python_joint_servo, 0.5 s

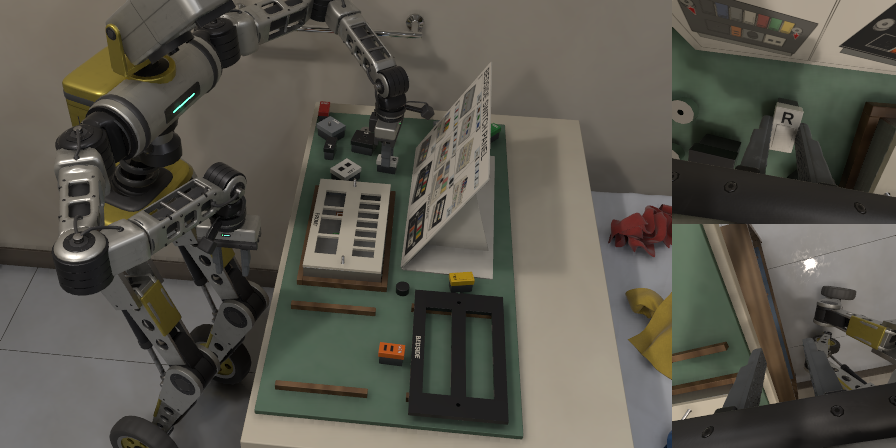R joints 95 55 -95 132 92 -88 -33, 320 -180 130, 0 0 -100, -94 -34 0, 40. L joints 95 72 -111 105 -92 74 45, 405 363 52, 0 0 -100, 21 -98 0, 25. Torso joints 402. Base. Camera 1015 -1145 1311, -33 66 -67, 89 45 1
right.servo_j([1.662, 0.962, -1.655, 2.310, 1.603, -1.531, -0.576])
right.gripper.move(0.040)
left.servo_j([1.664, 1.248, -1.932, 1.828, -1.609, 1.299, 0.791])
left.gripper.move(0.025)
torso.move(0.402)
base.move(0.000, 0.000, 0.000)

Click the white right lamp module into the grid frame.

right.servo_j([1.661, 0.963, -1.655, 2.310, 1.603, -1.530, -0.577])
left.servo_j([1.751, 1.234, -1.854, 1.870, -1.545, 1.445, 0.847])
left.gripper.move(0.000)
